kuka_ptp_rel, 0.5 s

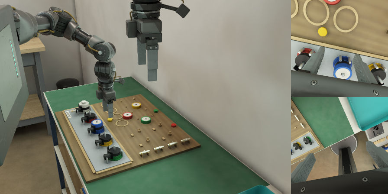R joints 151 -4 -135 103 -29 50 -160, 455 -31 1308, 0 0 -100, 0 -100 0, 110. L joints 77 73 -109 100 -60 -9 -49, 385 522 912, 0 0 -100, 26 -97 0, 62. Torso joints 872. Base. Camera 317 -689 1539, 18 89 -42, 98 -21 -1

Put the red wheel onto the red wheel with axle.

L: PTP_REL {A1 -0.43, A2 -11.07, A3 -3.39, A4 -28.56, A5 3.71, A6 13.15, A7 -13.10}
